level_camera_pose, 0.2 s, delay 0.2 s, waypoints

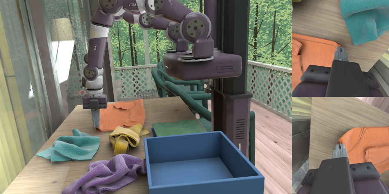R -317 308 1198, -8 100 -1, 83 7 55, 4. L -238 339 896, -8 100 -1, -99 -8 -12, 2. Base. Camera 373, -2 26 97, 100 8 0
R421577550492600499583507555004 L441585474492600499401492488002 B500500500

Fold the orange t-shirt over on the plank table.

R425574549488599499583510555007 L442584474488599499401488489003
